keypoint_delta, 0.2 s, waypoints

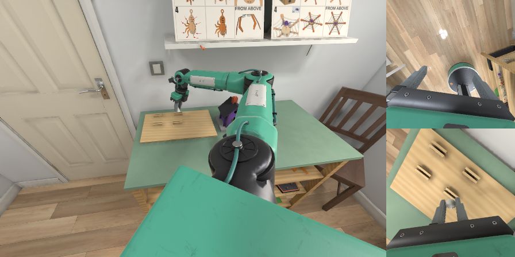R -95 495 747, -22 98 5, 57 8 82, 22. L -639 300 -157, 0 100 0, 43 0 90, 110. Base. Head -64 41. Camera 621, 0 66 75, 100 0 0

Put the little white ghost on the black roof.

R528491493517503524511499499 L500500500500500500500500500
